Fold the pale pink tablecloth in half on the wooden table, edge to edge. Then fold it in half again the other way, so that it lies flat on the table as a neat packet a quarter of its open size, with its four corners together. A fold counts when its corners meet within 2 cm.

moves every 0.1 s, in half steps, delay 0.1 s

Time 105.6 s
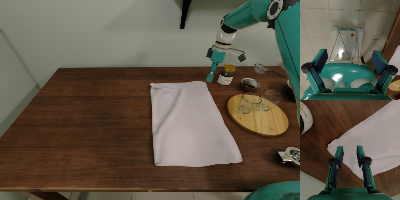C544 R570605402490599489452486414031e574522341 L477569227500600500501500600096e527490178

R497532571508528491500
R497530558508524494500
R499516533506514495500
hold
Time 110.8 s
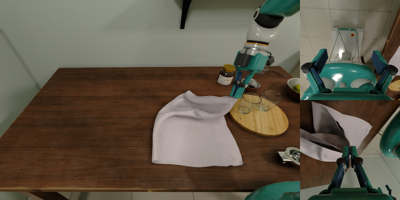C544 R571584343482591463545474414002e574488309 L477569227500600500501500600096e527490179

R504534434494470518500
R504544434496470517500
R505552438497474515500
R504556446497478515500
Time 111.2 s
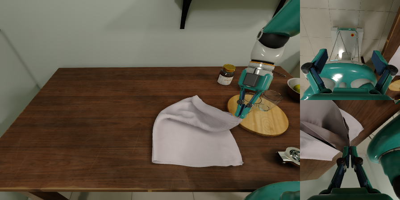C544 R571593328479587456565479427002e574488308 L477569227500600500501500600096e527490179

R504550458498482513500
R503538469499488508500
R501520483
R500504494500498500500
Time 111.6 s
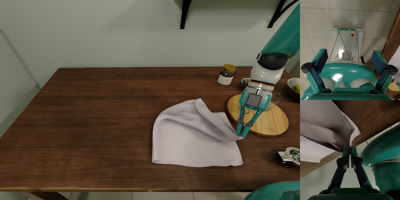C544 R572604320477585452575484436002e576491313 L478569227500600500501500600096e527490178

hold
hold
hold
R501506486497500503500
R501518470493500504500
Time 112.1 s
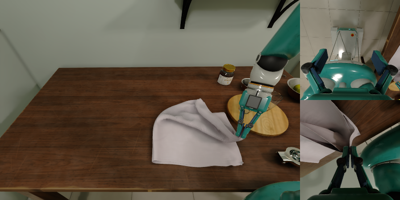C544 R572604320478585452575484436002e576491313 L477569227500600500501500600096e527490178

R502532465493500504500
R503540469
R502540475497500500500
R502538480
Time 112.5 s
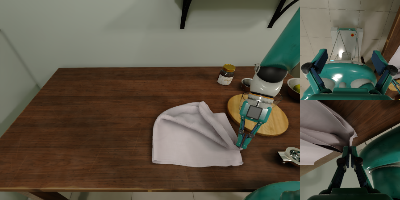C544 R572611313476582449576483437002e578495319 L478569227500600500501500600096e527490179

R502532487
R501524492
R500512494
hold
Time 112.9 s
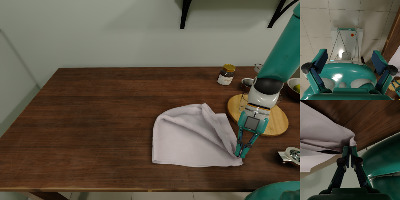C544 R572618310476582448576482437002e579500324 L478569227500600500501500600096e527490178

hold
hold
R503498500500500500511
R505500496501500502525
R506498495
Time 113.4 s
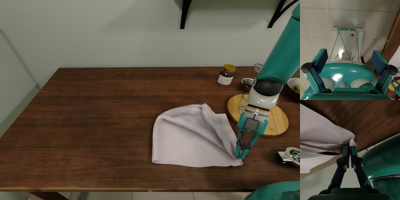C544 R572619309476582448576482437002e579501325 L477569227500600500501500600096e527490179

R508496494500500500500
R508494494
R508492494
R506486495
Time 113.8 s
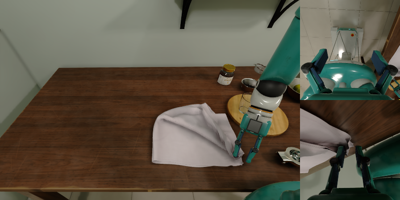C544 R574618308475582448576483437028e580500324 L478569227500600500501500600096e527490179

R505476496
R500466500
R495460504
R495472504
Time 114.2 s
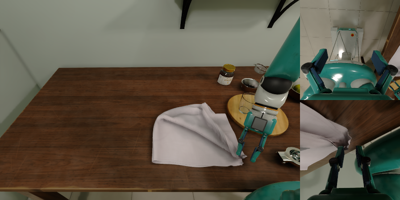C544 R574614307475582448576483437028e579497320 L478569227500600500501500600096e527490179

R498490501
hold
hold
hold
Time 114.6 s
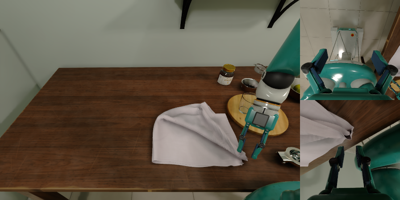C544 R574611308476582448576483437028e578494317 L478569227500600500501500600096e527490179

R497486524511480509500
R492476549521460519500
R487474558525452521500
R485476560525450521503
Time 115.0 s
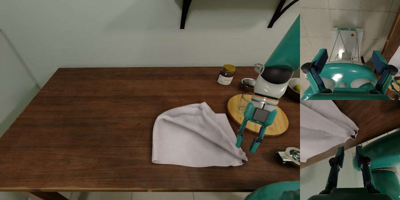C544 R573608313477584451585493448028e577492315 L478569227500600500501500600096e527490178

R486480561525448521500
R489484562524446519500
R489490562525446518500
R486492561524446516500
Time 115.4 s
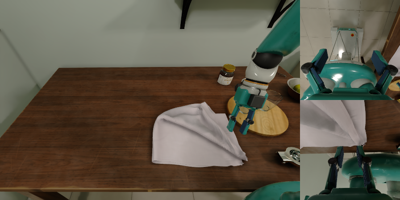C544 R570604326482590460598513486031e575490312 L478569227500600500501500600096e527490178

R486494561523446515500
R486498561522444513500
R488500560522444510503
R488500560522444510500
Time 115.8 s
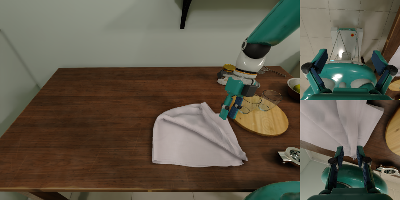C544 R567603340487594469593523530031e573491314 L477569227500600500501500600096e527490178

R486502561521442509500
R489506562519442507500
R488512560519442504500
R488514560518442503500
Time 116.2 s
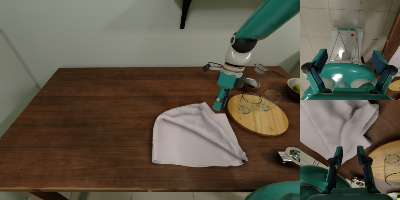C544 R564604354492598479568520570034e572494317 L477569227500600500501500600096e527490178

R486518561518440503500
R486524561517442501500
R488526557514446498500
R492526549512452498500
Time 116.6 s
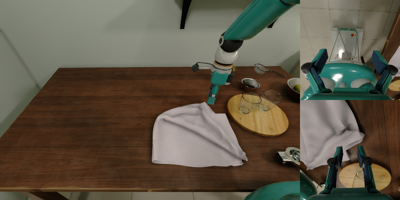C544 R561609367497599490530510595034e569499323 L478569227500600500501500600096e527490178

R495514528507472499500
hold
R500498500503500500500
hold
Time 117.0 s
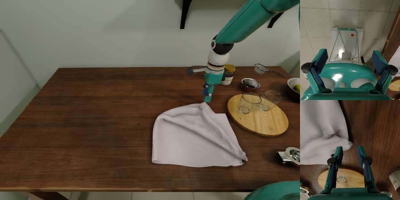C544 R560613374500600495508505600034e568503327 L477569227500600500501500600096e527490178

hold
R501514502500500500497
R503530503500500500495
R503538503
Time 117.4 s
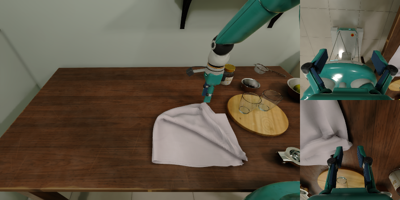C544 R560614374500600496508504600034e568503328 L477569227500600500501500600096e527490179

R500536503
R500528500
R500520500500500500493
R500510497
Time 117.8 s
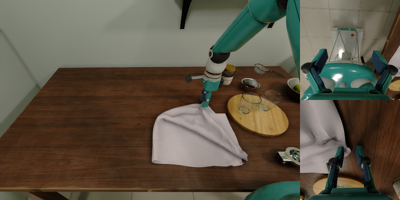C544 R560622375500600496508504600029e568508332 L477569227500600500501500600096e527490178

R500506494500500500490
R501506492
R501506492500500500491
R501506492
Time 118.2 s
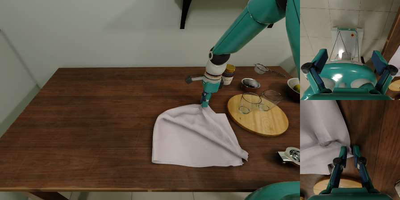C544 R560623373500600495508505600014e568508332 L478569227500600500501500600096e527490179

R501506492500500500495
R501506492
R501506492
R501506492
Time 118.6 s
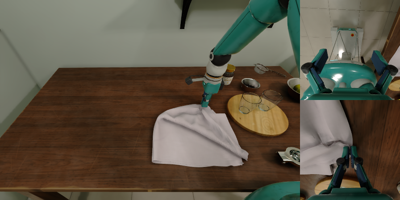C544 R560623372499600496508504600003e568507331 L478569227500600500501500600096e527490179

R500504494
hold
R499498496
R494486490499504498500
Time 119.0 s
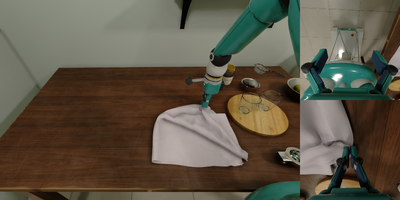C544 R560623372499600496508504600003e568507331 L477569227500600500501500600096e527490179

R487474485502510499500
R482460479502514499500
R482456476500514500500
R488470486500508500500
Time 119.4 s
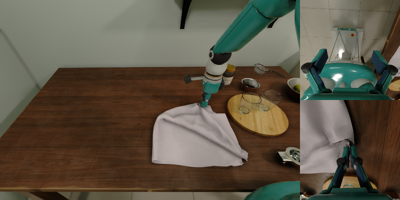C544 R557618368500600496514504599002e567503327 L477569227500600500501500600096e527490179

hold
R500498500
hold
R499496496500502500500
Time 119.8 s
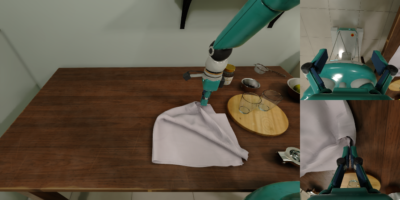C544 R556614367500600496518504598002e567500324 L477569227500600500501500600096e527490178

R488482486500510500500
R475466474500518500500
R468454462500524500500
R461448454502528499500
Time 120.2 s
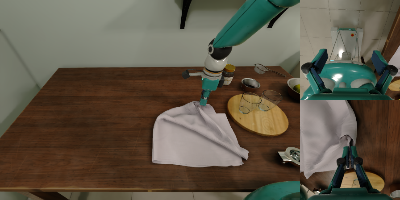C544 R553611364500600496525504597002e566497321 L478569227500600500501500600096e527490179

R455446449502532499500
R453446448500534500500
R455450447500534500500
R455458447499534498500
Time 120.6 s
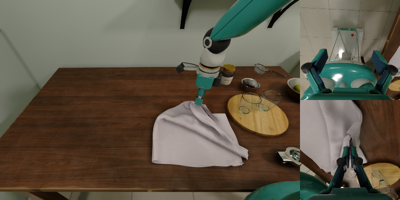C544 R543599353500600498547502588002e566489310 L477569227500600500501500600096e527490179

R453466448500534500500
R453474448500534500500
R453482448500534500500
R453488448500534500500
